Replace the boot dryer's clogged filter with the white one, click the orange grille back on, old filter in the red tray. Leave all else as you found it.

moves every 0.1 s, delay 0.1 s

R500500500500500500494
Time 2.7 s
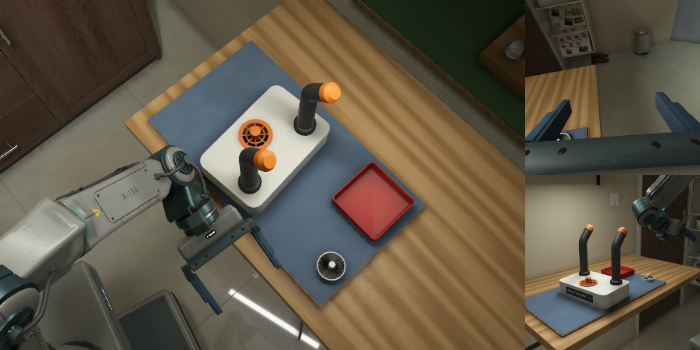C570 R497724282555545430420505440110e428641266

R500501502500498500500
R499503506500495501481
R496506513500491503500
R493509520501488504486
R488512530501485505500
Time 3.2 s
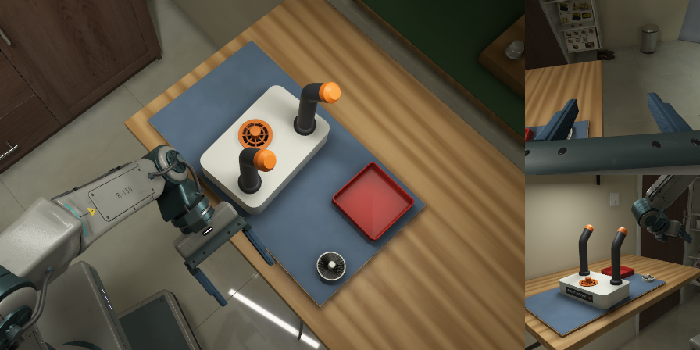C570 R496726286560547435425503433078e428641266

R483514539501484505496
R482514542501483505500
R483511539501483505495
R483509537501482505500
R481509539501482506496
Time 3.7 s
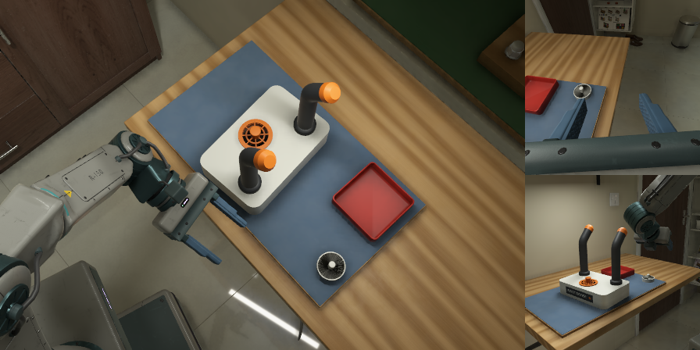C570 R488732305572553455448498415068e426641269

R479510544501482506500
R477510548501483505496
R478510550501483505500
R482510549501483505495
R489510546501482506500
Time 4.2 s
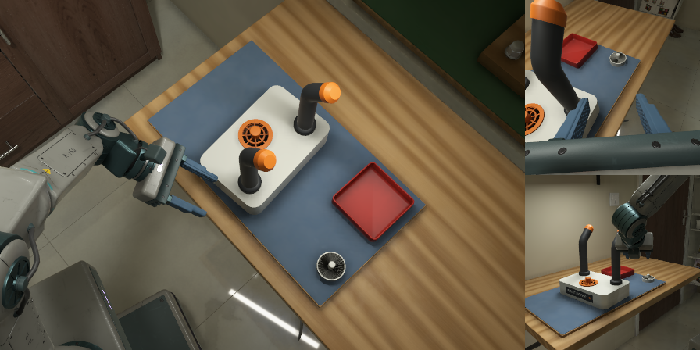C570 R477737329577561479477496403055e425643274

R495510543501482506500
R502510544501482505500
R509511547501482505500
R516512548501482506500
R523512546501482506500
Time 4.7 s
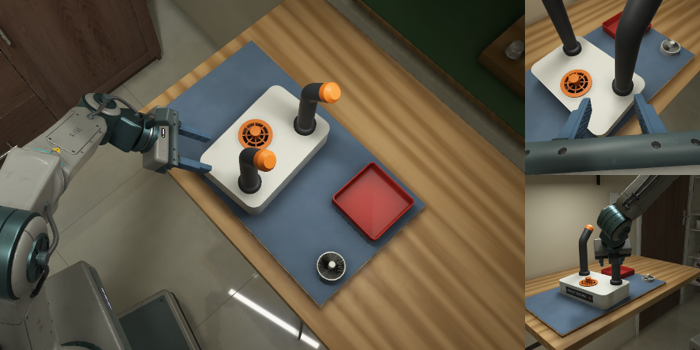C570 R477742352573568504508496400055e428646281

R528511541501483505500
R531510536501484505500
R528508528501486504500
R522505519501490503500
R514503510501494502500
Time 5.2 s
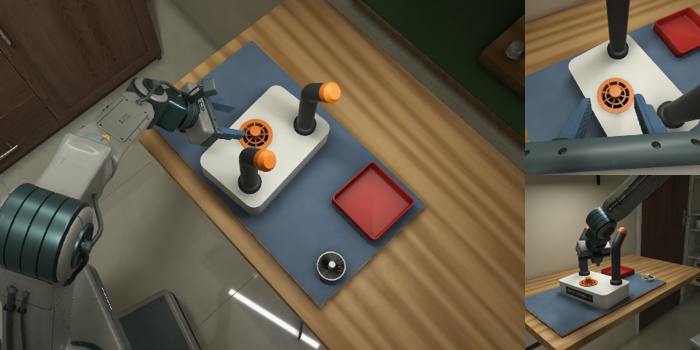C570 R490748371563574523535499406055e438652287

hold
R502500500
hold
R500500500500500500495
R503504500500501500500
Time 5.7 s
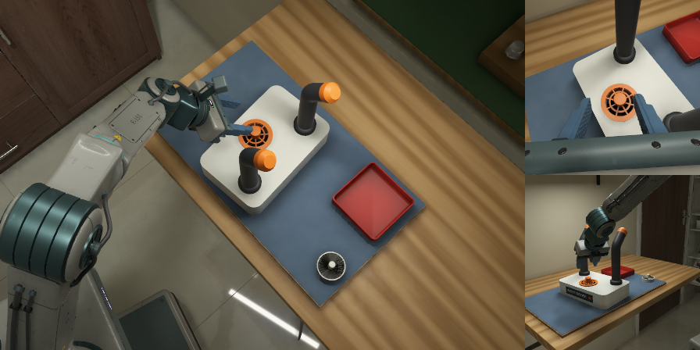C570 R493748373562574526538500408052e441653288

R507511499500502500494
R512519499500502500500
R514524498500503500500
R513525498
R509523500500501500496
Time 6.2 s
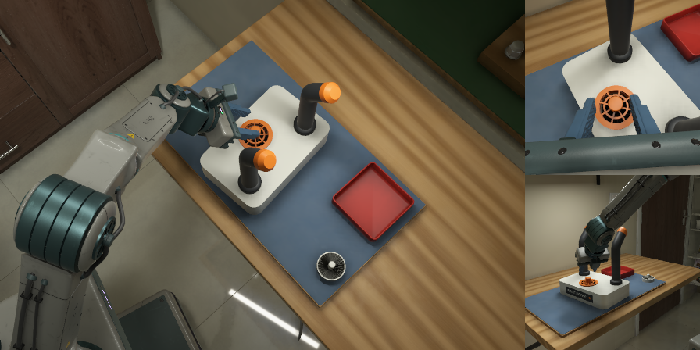C570 R498756372563575523535500406044e443656292

R506520501
R505518501
R503512501
hold
hold
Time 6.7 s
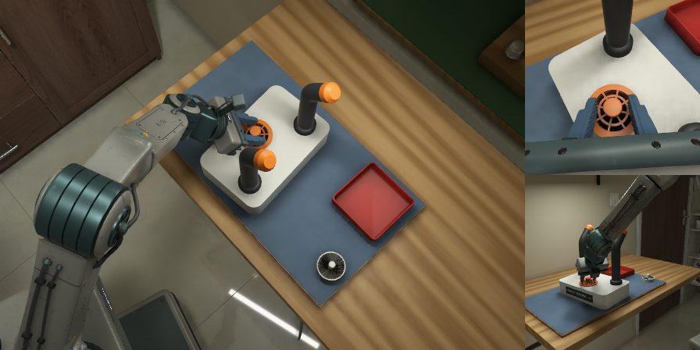C570 R500765373563575523535499406040e446661297

R500500499501500500460
hold
R500500500
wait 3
R500497500
R500495500
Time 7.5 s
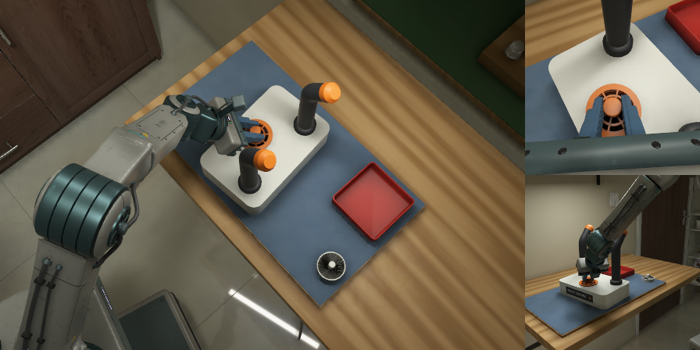C570 R500765372563574523535500406022e446661297

R500493500
R499493499
R500497500
hold
hold
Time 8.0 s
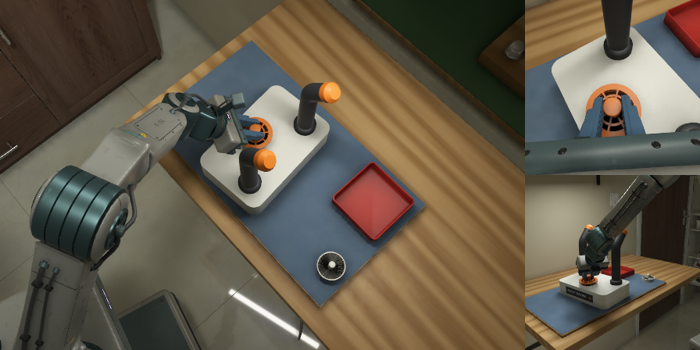C570 R500763373563574523535500406022e446660296

hold
R502496502
R504492505
R507491511
R511495518
R516499525
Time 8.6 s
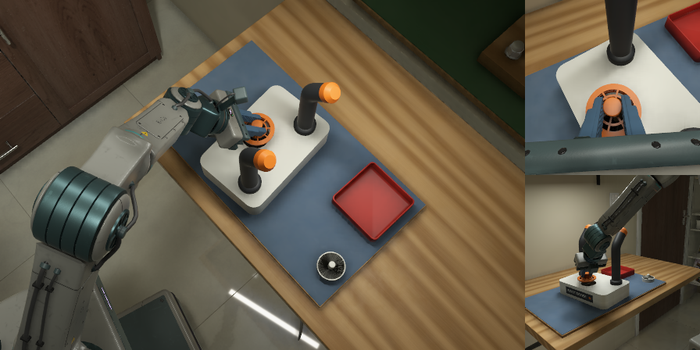C570 R502760375563574523535500406022e446660296

R520500530
R519503528
R515506523
R508509514
R503509506
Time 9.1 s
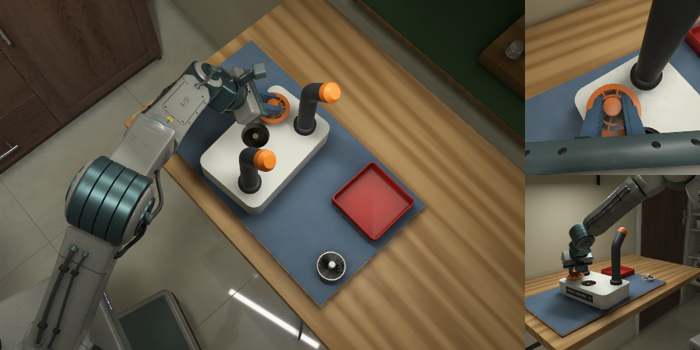C570 R511761388563574523534500406022e453669303

R500506501
hold
hold
hold
R500501500500500500514
hold
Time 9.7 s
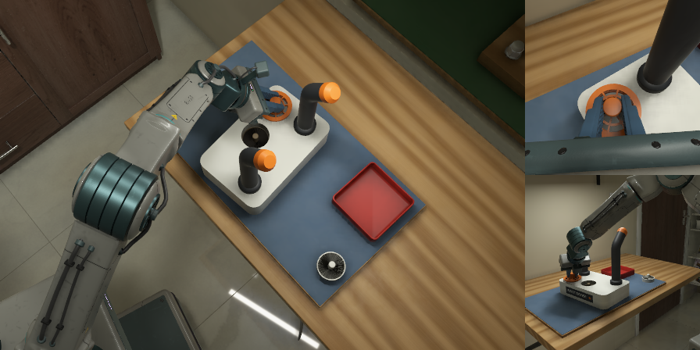C570 R511764389563574523535500406022e453672305

hold
hold
R500494499
R500486499
R498479497
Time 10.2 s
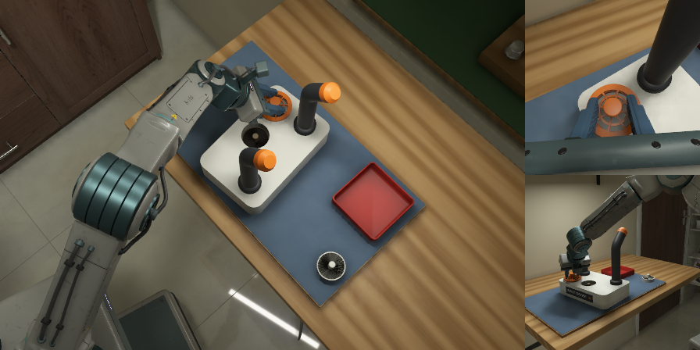C570 R511763389563574523535500406036e453671305

R495478495
R490485487499500501493
R485495475
R482504468499500502486
R481509468499500502500
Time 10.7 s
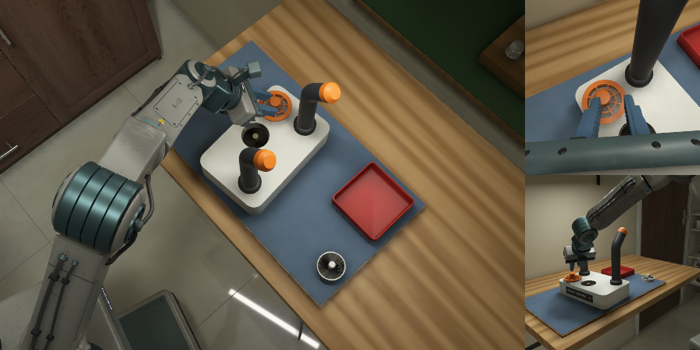C570 R506756382562575523535500406022e450664299

R484513475499501502500
R489516484
R494519491500500501500
R498520496
R500520498
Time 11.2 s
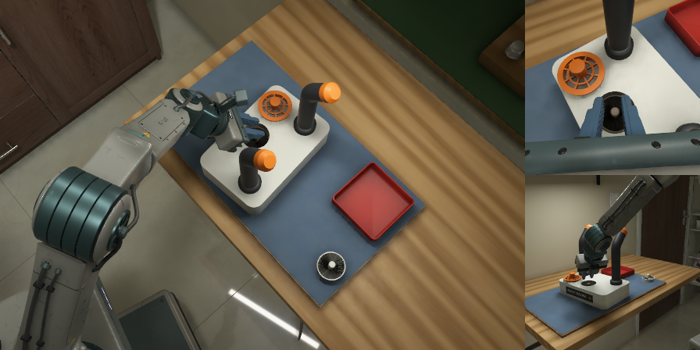C570 R500763373560577522535500406022e446660295

R500519500
R500514500
R500507500
hold
hold
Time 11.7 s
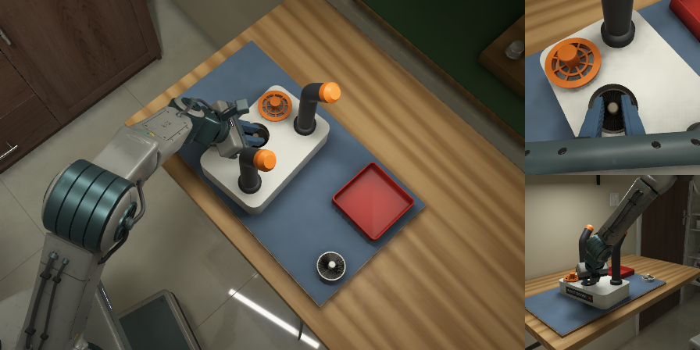C570 R500770372560577522535500406022e447663299

R500499500500500500478
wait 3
R500500500
hold
hold
R500491500
R500482500
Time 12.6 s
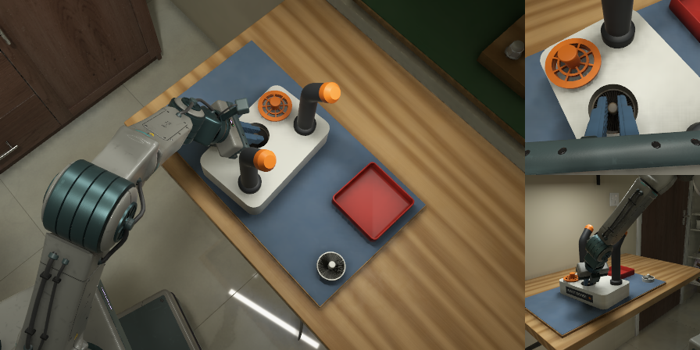C570 R500770373560577522535500406013e447663299

R500474499
R499473499
R494475497
R486480495
R474487489500498500500
